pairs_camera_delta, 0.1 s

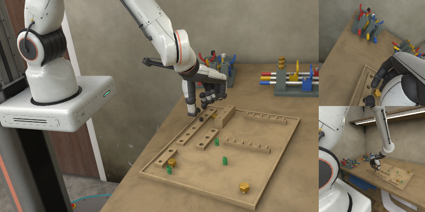R 136 19 1087, 14 89 44, 60 -43 68, 9, tips 25 44 155, 25 88 157, 9 62 106, -14 57 94, -30 55 85. Base. Camera 541, -13 -90 -42

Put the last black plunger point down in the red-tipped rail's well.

position x=-1 y=+14 z=-3 rotation rx=-0.5 ry=-0.1 rz=+0.3 grip=-1 thumb thumb_x=+0 thumb_y=+0 thumb_z=+0 index index_x=+0 index_y=+0 index_z=+0 middle middle_x=+0 middle_y=+0 middle_z=+0 ring ring_x=+0 ring_y=+0 ring_z=+0 little little_x=+1 little_y=+0 little_z=-1 | base forward=+0 left=+0 turn_left=+0.0
